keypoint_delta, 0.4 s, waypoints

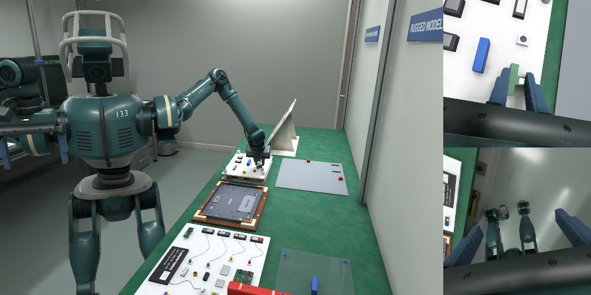R -441 271 696, 0 100 0, -95 0 -30, 110. L 188 556 1413, 17 81 56, 96 -1 -27, 23. Base. Camera 616, 0 32 95, 100 0 0

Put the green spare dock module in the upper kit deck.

R500500500 L500510500478500506522500494 B499499500
